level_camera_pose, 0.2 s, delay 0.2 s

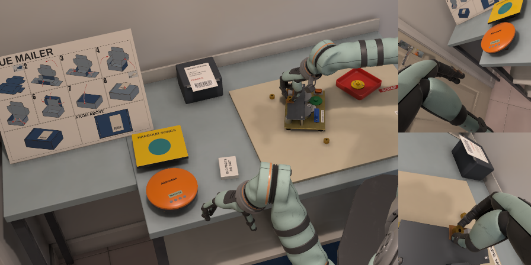R 168 1153 1250, -1 100 -1, -77 0 64, 3, tips 12 29 104, 14 51 105, 5 37 56. L -16 1028 740, 0 100 0, 92 0 -40, 81, tips 13 10 103, 18 -89 104, 3 -89 105. Base. Camera 1222, -6 71 70, 100 8 0
R542788563499600499423500564003t500500500i500500500m500500500 L496757435500600500592500460081t500500500i500500500m500500500 B500500500

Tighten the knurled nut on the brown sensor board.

R542788563500600500435500576000t502509497i501489496m500501498
